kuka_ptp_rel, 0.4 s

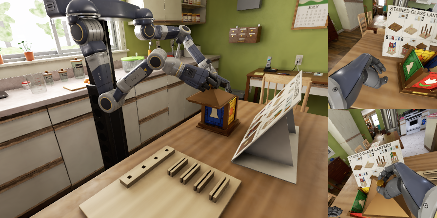R joints -5 18 -4 107 15 -63 55, 566 -53 246, 35 74 -57, 91 -42 0, 18, tips 15 29 124, 25 61 125, 4 62 125, -9 40 61, -19 35 59. L joints 63 82 -129 83 40 5 100, 551 244 98, 15 -66 -73, -97 -22 1, 16, tips 15 -31 124, 21 -62 126, 4 -62 125, -12 -63 122, -28 -65 109. Torso joints 699. Base. Camera 751 -760 439, -47 80 -39, 87 49 -5

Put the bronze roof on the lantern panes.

R: PTP_REL {A1 -10.35, A2 5.20, A3 -5.35, A4 -7.36, A5 -14.09, A6 3.18, A7 15.69}
R: GRIP(3.1)
L: PTP_REL {A1 0.03, A2 -0.10, A3 0.04, A4 -0.01, A5 -0.04, A6 -0.05, A7 -0.06}
L: GRIP(15.6)
